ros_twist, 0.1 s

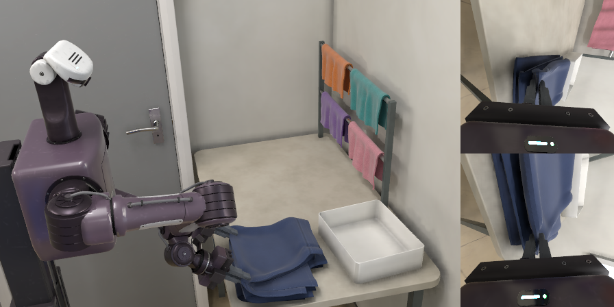R 450 -35 62, 82 -1 -58, 58 -1 82, 7. L 453 174 63, 82 -2 -58, 58 -1 82, 6. Base. Camera 279 -1178 1081, 12 87 -47, 98 -17 -7

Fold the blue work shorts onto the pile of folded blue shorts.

right_twist: {linear: {x: 0.000, y: 0.000, z: 0.000}, angular: {x: 0.00, y: 0.00, z: 0.00}}
right_gripper: {position: 0.026}
left_twist: {linear: {x: 0.000, y: 0.000, z: 0.000}, angular: {x: 0.00, y: 0.00, z: 0.00}}
left_gripper: {position: 0.026}
cmd_vel: {linear: {x: 0.000, y: 0.000}, angular: {z: 0.00}}
